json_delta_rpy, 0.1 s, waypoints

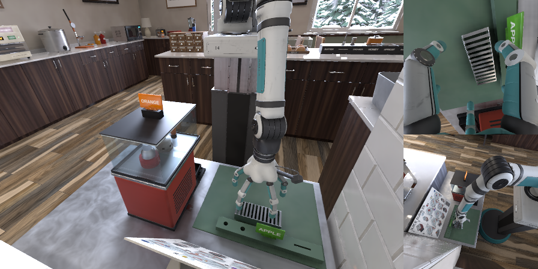R 522 198 79, 2 0 -100, 34 -94 1, 146, tips 0 -81 147, 77 -25 147, 48 65 147, -48 65 147, -76 -24 147. Base. Camera 976 197 576, -79 -32 -53, -35 93 -4

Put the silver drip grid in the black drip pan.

{"arm": {"position": {"x": 6.2, "y": 5.5, "z": -8.0}, "rotation": {"roll": 0.3, "pitch": -0.2, "yaw": -1.4}, "thumb": {"thumb_x": 0.0, "thumb_y": 0.6, "thumb_z": 0.0}, "index": {"index_x": -0.2, "index_y": 0.3, "index_z": -0.1}, "middle": {"middle_x": 0.5, "middle_y": -0.5, "middle_z": 0.0}, "ring": {"ring_x": -0.2, "ring_y": 0.1, "ring_z": 0.0}, "little": {"little_x": -0.4, "little_y": 0.0, "little_z": -0.1}}, "base": {"forward": -0.3, "left": 0.6, "turn_left": 0.0}}
